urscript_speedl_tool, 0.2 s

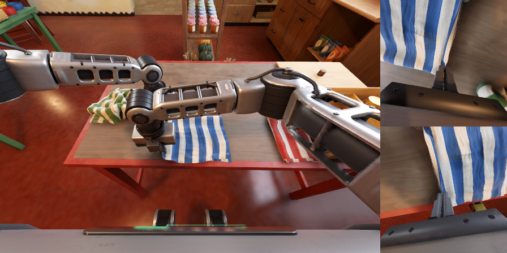R -92 429 212, 5 100 1, 100 -5 4, 3. L -100 430 350, 6 100 0, -100 6 -4, 4. Base. Head 0 54. Camera 1255, 0 81 58, 100 0 0

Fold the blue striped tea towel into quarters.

speedl(in_tool([-0.002, 0.040, -0.065, 0.04, -0.03, 0.00]), a=5) # right
rq_move(248) # right
speedl(in_tool([0.001, -0.039, -0.060, 0.00, 0.00, 0.00]), a=5) # left
rq_move(246) # left
set_base([0.000, 0.000, 0.00])
set_head([0.00, 0.00])
